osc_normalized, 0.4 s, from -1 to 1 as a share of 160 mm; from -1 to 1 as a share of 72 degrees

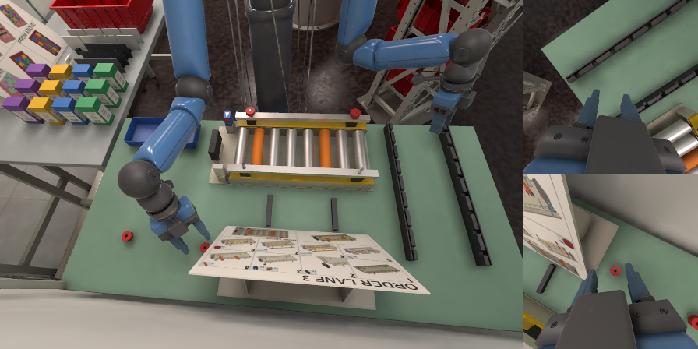R 640 -297 118, 40 22 -89, 45 -89 -2, 52. L 397 436 128, 25 18 -95, 57 -82 0, 41. Base. Camera 777 -103 730, -44 0 -90, 12 99 -6

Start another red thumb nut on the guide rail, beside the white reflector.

[0.015, -0.005, -0.265, -0.006, -0.005, 0.009, -0.10, 0.000, 0.000, 0.000, 0.000, 0.000, 0.000, 0.14, 0.000, 0.000, 0.000]
